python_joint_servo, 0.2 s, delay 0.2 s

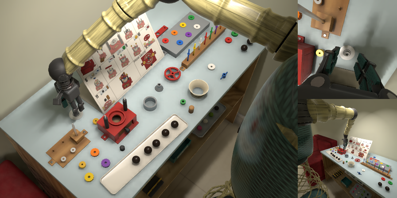R joints 99 0 43 70 120 51 -31, 853 95 866, -1 0 -100, 100 -7 -1, 53. Torso joints 792. Base. Camera 146 552 2062, 33 -46 -83, -81 -58 0
arm.servo_j([1.729, 0.007, 0.746, 1.222, 2.091, 0.887, -0.537])
arm.gripper.move(0.053)
torso.move(0.792)
base.move(0.000, 0.000, 0.000)

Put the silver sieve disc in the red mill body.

arm.servo_j([1.720, 0.004, 0.741, 1.219, 2.082, 0.876, -0.531])
